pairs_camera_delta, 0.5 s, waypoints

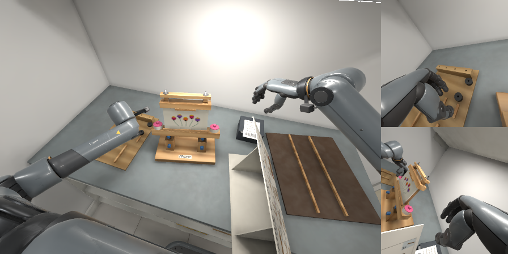R 259 -80 583, -16 48 86, -57 -76 32, 34, tips 17 22 123, 26 72 125, 6 73 125, -15 72 121. L -268 2 781, 11 62 77, 56 60 -57, 34, tips 17 -21 124, 26 -72 125, 6 -72 124, -13 -40 67. Base. Head 17 49. Camera 685, 0 -66 -75

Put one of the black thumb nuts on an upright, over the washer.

R: position x=+0 y=+0 z=+0 grip=+1 thumb thumb_x=+0 thumb_y=-1 thumb_z=+0 index index_x=+0 index_y=+0 index_z=+0 middle middle_x=+0 middle_y=+0 middle_z=+0 ring ring_x=+0 ring_y=+0 ring_z=+0 | L: position x=+3 y=+7 z=+22 rotation rx=-2.2 ry=-11.6 rz=-4.0 grip=-1 thumb thumb_x=+0 thumb_y=+1 thumb_z=+0 index index_x=+0 index_y=+0 index_z=+0 middle middle_x=+0 middle_y=+0 middle_z=+0 ring ring_x=+0 ring_y=+0 ring_z=+0 | base forward=+0 left=+0 turn_left=+0.0
